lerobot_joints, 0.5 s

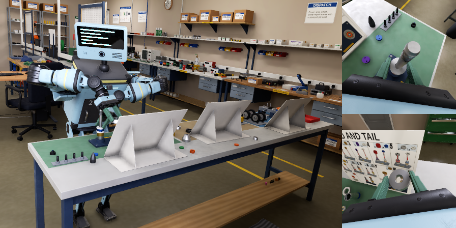R joints 143 43 -108 97 -99 50 39, 660 -183 1044, 63 26 -73, 38 -92 0, 55. L joints 129 10 -103 112 -117 41 48, 423 -154 931, 23 -64 -73, -94 -34 -1, 43. Torso joints 377. Base. Camera 1874 -828 1438, -75 61 -25, 62 78 9
{"right_j1.pos": 143.1, "right_j2.pos": 43.0, "right_j3.pos": -108.2, "right_j4.pos": 97.4, "right_j5.pos": -98.6, "right_j6.pos": 49.9, "right_j7.pos": 38.6, "right_grip.pos": 50, "left_j1.pos": 128.8, "left_j2.pos": 9.5, "left_j3.pos": -103.4, "left_j4.pos": 111.6, "left_j5.pos": -117.0, "left_j6.pos": 41.3, "left_j7.pos": 47.6, "left_grip.pos": 39, "t1.pos": 377.0, "forward.pos": 0.0, "left.pos": 0.0, "turn_left.pos": 0.0}

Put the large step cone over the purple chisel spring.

{"right_j1.pos": 142.1, "right_j2.pos": 39.7, "right_j3.pos": -106.1, "right_j4.pos": 93.7, "right_j5.pos": -92.5, "right_j6.pos": 48.0, "right_j7.pos": 29.7, "right_grip.pos": 41, "left_j1.pos": 128.6, "left_j2.pos": 9.4, "left_j3.pos": -103.7, "left_j4.pos": 111.4, "left_j5.pos": -117.3, "left_j6.pos": 41.5, "left_j7.pos": 47.7, "left_grip.pos": 30, "t1.pos": 375.8, "forward.pos": -0.1, "left.pos": 0.0, "turn_left.pos": 0.0}
